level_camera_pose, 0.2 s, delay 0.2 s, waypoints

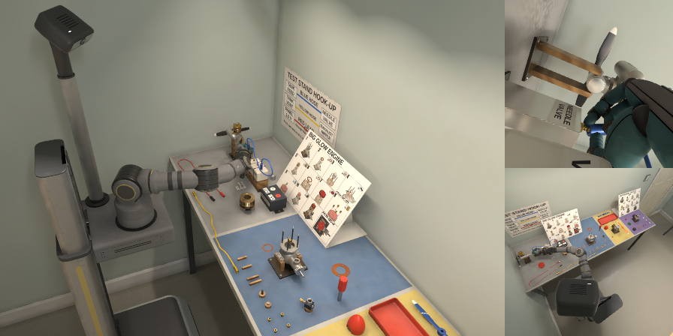R 14 1009 1624, 61 33 72, -68 -25 69, 0, tips 3 34 86, 16 45 91, 5 38 52. Base. Camera 1108, 1 57 82, 100 -2 0
R504752656561533572432475569000t500500500i500500500m500500500 B500500500

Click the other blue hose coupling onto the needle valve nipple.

R504754655561533572432476569001t513517490i505480482
